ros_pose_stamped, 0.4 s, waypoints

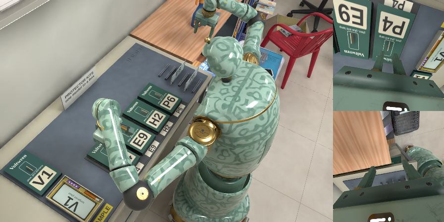R 421 -397 973, 0 0 -100, -100 -2 0, 75. L 435 399 927, 1 1 -100, -1 100 1, 24. Base. Camera 37 847 1898, 24 -58 -78, -86 -50 11
right_pose: {position: {x: 0.4212, y: -0.3968, z: 0.9732}, orientation: {x: -0.714, y: 0.700, z: -0.003, w: 0.001}}
right_gripper: {position: 0.0747}
left_pose: {position: {x: 0.4348, y: 0.3995, z: 0.9273}, orientation: {x: -0.007, y: 1.000, z: 0.003, w: 0.004}}
left_gripper: {position: 0.0242}
base: {forward: 0.0000, left: 0.0000, turn_left: 0.000}

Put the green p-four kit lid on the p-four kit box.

right_pose: {position: {x: 0.4214, y: -0.3970, z: 0.9728}, orientation: {x: -0.714, y: 0.700, z: -0.002, w: 0.001}}
left_pose: {position: {x: 0.4347, y: 0.3997, z: 0.9431}, orientation: {x: -0.008, y: 1.000, z: 0.003, w: 0.002}}
base: {forward: 0.0000, left: -0.0001, turn_left: 0.000}
